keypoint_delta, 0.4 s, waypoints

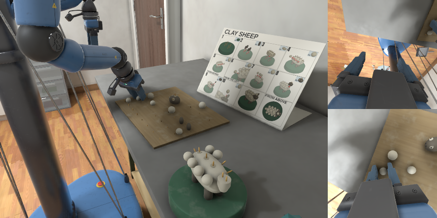R -121 426 934, 26 87 43, 85 1 -52, 31. L -326 253 1091, -7 100 -2, 39 0 -92, 94. Base. Camera 454, -2 47 88, 100 4 0

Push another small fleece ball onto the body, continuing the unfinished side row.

R500500500527500484474500517 L500500500
